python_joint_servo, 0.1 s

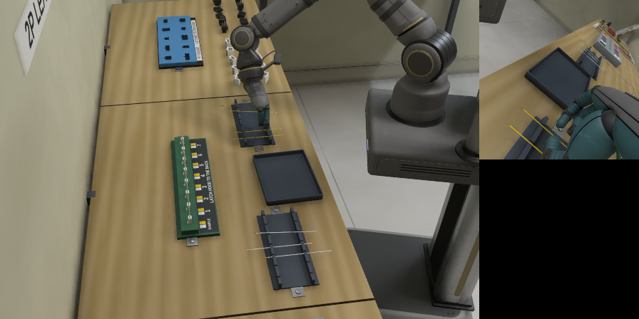R joints 29 45 39 93 9 65 -106, 440 89 844, -11 -4 -99, -29 96 -1, 6, tips 15 26 91, 15 52 91, 5 36 62. Torso joints 502. Base. Camera 323 1222 1647, 12 -77 -63, -99 -16 0
arm.servo_j([0.512, 0.786, 0.675, 1.625, 0.151, 1.127, -1.844])
arm.gripper.move(0.006)
arm.move_thumb(0.015, 0.026, 0.091)
arm.move_index(0.015, 0.052, 0.091)
arm.move_middle(0.005, 0.036, 0.062)
torso.move(0.502)
base.move(0.000, 0.000, 0.000)

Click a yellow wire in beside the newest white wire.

arm.servo_j([0.501, 0.844, 0.643, 1.599, 0.139, 1.106, -1.837])
arm.gripper.move(0.005)
arm.move_thumb(0.015, 0.028, 0.091)
arm.move_index(0.015, 0.051, 0.091)
